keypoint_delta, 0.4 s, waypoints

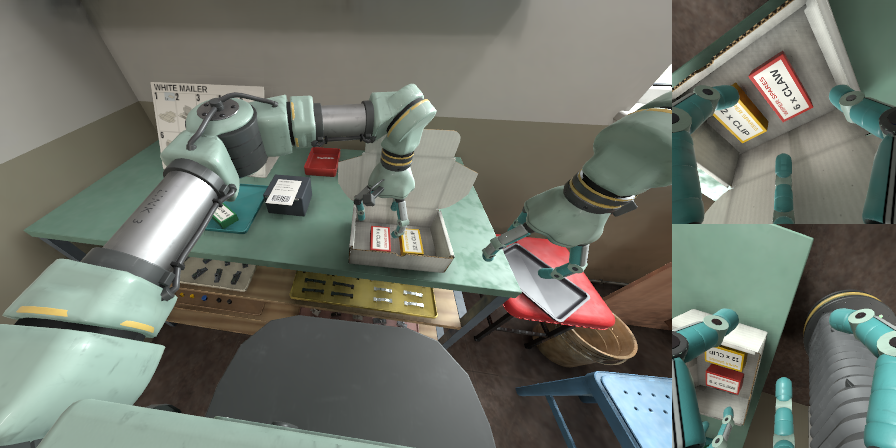R 339 342 254, 1 99 14, -37 14 -92, 89, tips 0 -52 147, 45 26 146, -45 26 147. L 115 384 387, 0 100 0, -99 0 15, 88, tips 0 52 147, 45 -26 146, -45 -26 146. Base. Head 7 46. Camera 490, 0 72 69, 100 0 0

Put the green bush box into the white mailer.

R499500501502500503499501495t500500500i500501500m500501500 L330482531491499475502501493t500501500i501499500m498500500 B500500500
